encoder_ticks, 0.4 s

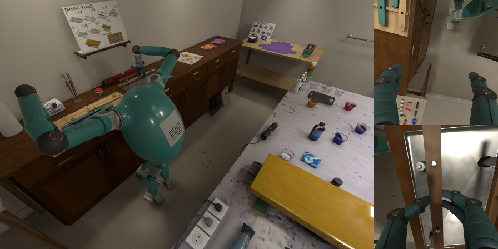R joints 109 113 -73 117 111 -95 43, 378 -415 249, -1 0 -100, 98 -20 0, 18, tips 0 -18 144, 12 17 147, -12 17 146. L joints 97 132 -46 122 -53 104 -155, 276 424 343, 1 0 -100, -100 0 -1, 126, tips 0 75 145, 12 -74 146, -12 -74 147. Torso joints 409. Base. Camera -670 686 1007, 35 -65 -67, -88 -48 0
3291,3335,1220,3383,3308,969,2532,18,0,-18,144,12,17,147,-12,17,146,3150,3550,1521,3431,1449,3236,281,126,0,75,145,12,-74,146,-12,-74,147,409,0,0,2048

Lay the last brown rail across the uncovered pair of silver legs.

3281,3447,1182,3390,3299,1003,2410,3,0,4,134,12,-2,139,-12,-2,138,3150,3549,1519,3431,1448,3235,280,126,0,75,145,12,-74,147,-12,-74,147,409,0,0,2048
